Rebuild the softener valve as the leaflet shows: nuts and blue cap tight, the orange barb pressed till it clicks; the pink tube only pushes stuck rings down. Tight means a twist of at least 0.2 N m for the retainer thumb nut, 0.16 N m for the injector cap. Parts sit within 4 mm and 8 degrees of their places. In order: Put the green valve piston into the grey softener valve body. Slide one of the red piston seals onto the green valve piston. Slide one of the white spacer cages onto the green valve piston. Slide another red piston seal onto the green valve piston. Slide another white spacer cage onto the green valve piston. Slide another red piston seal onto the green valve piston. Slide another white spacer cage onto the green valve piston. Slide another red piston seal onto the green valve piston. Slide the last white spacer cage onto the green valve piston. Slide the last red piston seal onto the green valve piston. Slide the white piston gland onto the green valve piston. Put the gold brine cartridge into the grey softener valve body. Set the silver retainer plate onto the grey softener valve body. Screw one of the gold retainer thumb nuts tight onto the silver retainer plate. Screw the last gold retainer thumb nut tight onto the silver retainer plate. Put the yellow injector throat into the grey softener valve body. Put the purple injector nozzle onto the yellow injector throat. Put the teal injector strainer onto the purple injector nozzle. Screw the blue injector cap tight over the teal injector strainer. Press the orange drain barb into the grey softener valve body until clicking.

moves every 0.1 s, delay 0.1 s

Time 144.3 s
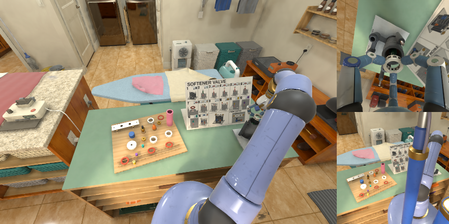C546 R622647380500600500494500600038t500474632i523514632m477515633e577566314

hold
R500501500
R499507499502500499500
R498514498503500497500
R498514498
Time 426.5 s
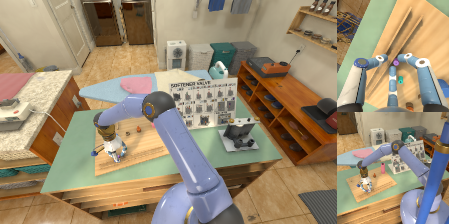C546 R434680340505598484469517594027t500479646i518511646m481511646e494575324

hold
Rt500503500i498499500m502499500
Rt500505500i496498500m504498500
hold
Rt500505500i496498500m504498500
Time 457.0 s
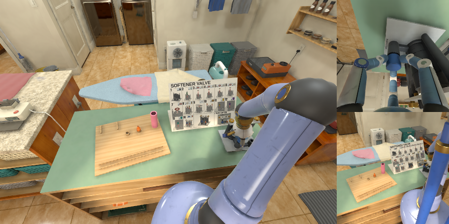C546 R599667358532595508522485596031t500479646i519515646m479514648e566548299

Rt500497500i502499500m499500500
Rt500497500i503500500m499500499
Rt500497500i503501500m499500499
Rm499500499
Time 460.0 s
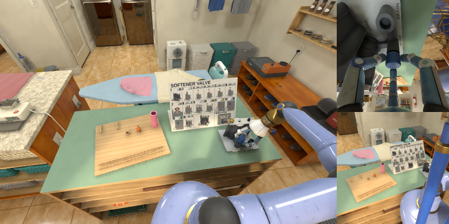C546 R600666358459591503448479417037t500474646i522515646m477515647e615597277

hold
Rt500499500i501499500m505496499
Rm505496499
Rt500504499i495496498m504497498
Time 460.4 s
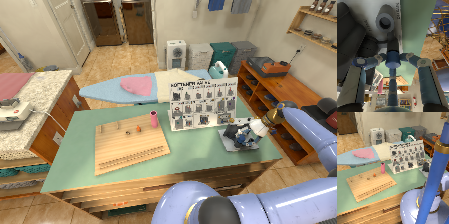C546 R600666358459591503448479417033t500474647i522514647m481511647e615597277

Rt500510497i488493495m510494495
Rt500512496i486491494m512493494
R500500500500503500500m512493494
R500500499500519500500
R499500498500536500500
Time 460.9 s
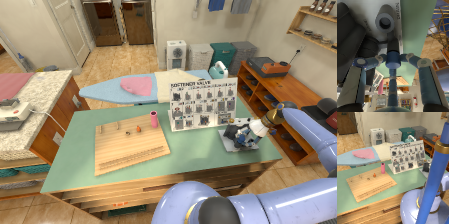C546 R600666358459591505444479420030t500477646i521513647m482511646e615595274

R499499497500545500500t500510496i485490493m513491493
R499500497500547501500t500512495i484490492m514491492e492471469
R498500497500547501500t500514494i482490491m516490491
R497500497500547501500i483490492m516491491
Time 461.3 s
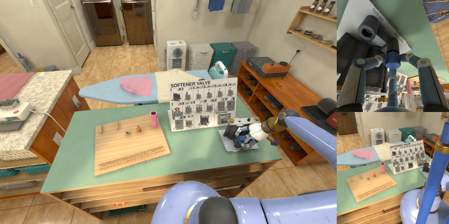C546 R600667358471591529407480471029t500476646i520512646m482510646e611583263

R497500497500547501500
R496501497500548501500
R495502497499548501500
R495502497498547501500e436446550
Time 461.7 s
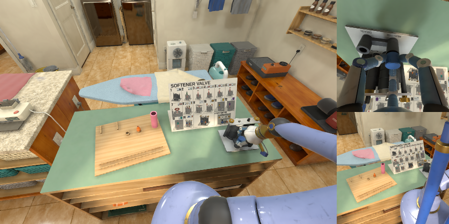C546 R600667359493591540407480530029t500476646i519513646m482510646e600565266

R496502497498545501500e433460553
R496502497499544500500i487488493m518492491e434473552
R496501498499545500500e440484547
R497500499499547500500e453494538
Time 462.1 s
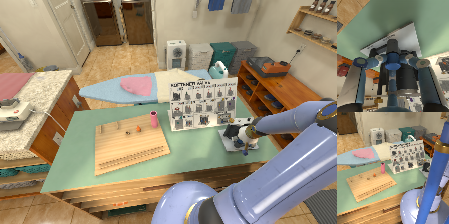C546 R600667358519591536445479581029t500478646i517515646m479511647e573546287

R498500499499548499500
R498500500499546499500t500511496i488485493m520490491
R498500499499532499500
Rt499510496i486484492m519489490
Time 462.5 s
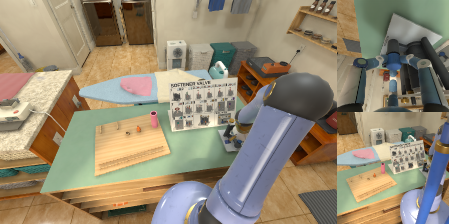C546 R600666358537591517509479597029t500479645i518515646m481512647e558546300

R499501498499503499500
R499501498
R499501498499500500500
hold
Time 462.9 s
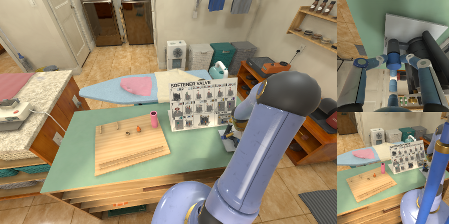C546 R600666358539591512521479595029t500479646i519515647m481512647e557546302

hold
Rt499509496i486488493m516491492
Rt500504499i495494498m507496498
Rt500499500i501500500m499500500
Ri501500500m499500500
Rt500498500i502500500m499500500
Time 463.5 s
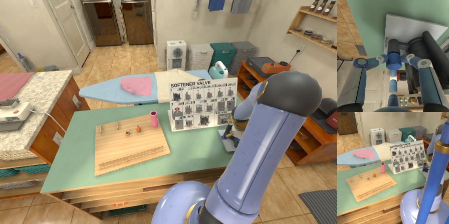C546 R600666358539591512521479596033t500478646i520517647m479514648e557546302

Rt500497500i502500500m499500499
Rt500495500i504501500m497502499
Ri504499500m496501499
Rt500496500i504498499m496501499
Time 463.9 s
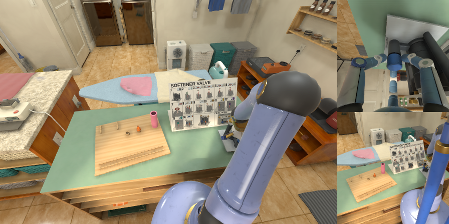C546 R600667358539591511521479596040t500474646i524518647m477515647e557546303

R500499500t500498501i502497500m498500500
R500499500500499500500t500498501i500498500
R500500500500484500500m500499500
R501500499500466500500
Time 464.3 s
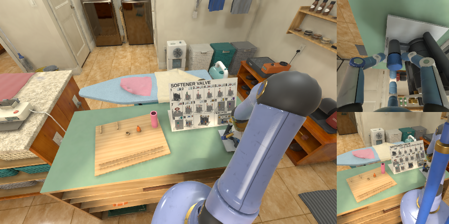C546 R600667358539591513517480596043t500471647i525515647m475515647e557546302

R501500498501456501500
R501500498501453501500
R501500499501455501500
R501500500501456501500
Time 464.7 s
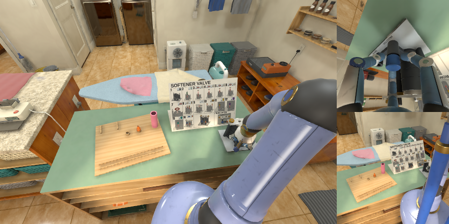C546 R600667358521592534449480584042t500471647i525515647m474514647e570545289

R502499501501456501500
R503498501502454501500
R504497502503452501500
R504497502503452501500
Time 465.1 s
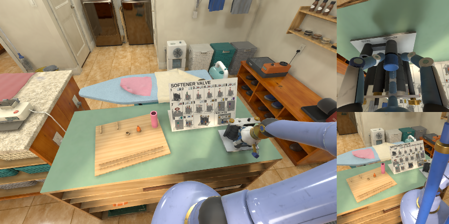C546 R600667358495592540408480534042t500471647i525515647m474514646e598563267

R503498503501453501500
R502499503501454500500
R501500502501453500500
R501501502500453500500
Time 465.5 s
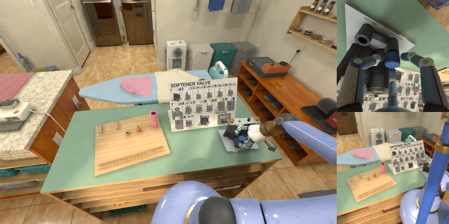C546 R600666358470591528408480466042t500471647i525515647m474514646e613586263

R501501503500453500500
R500501503500453500500e505527535
R500500502500465500500
R500500501499484500500
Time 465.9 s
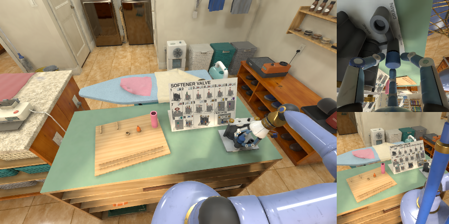C546 R600667358459591505446480418042t500471647i525515647m474514646e615597275

hold
hold
Rt500501500i499499500
Rt500506500i495497500m504498500
hold
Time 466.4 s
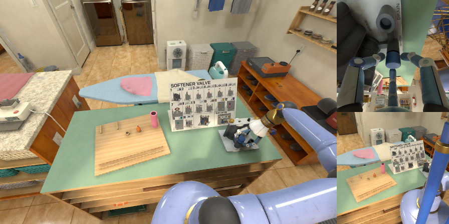C546 R600667358459591503449479417040t500472647i524514647m475514646e615597277

Rt500506500i495497500m504498500
Rt500501499i499499499m504498500
R499500500t500500499m504498500
Rm504498500
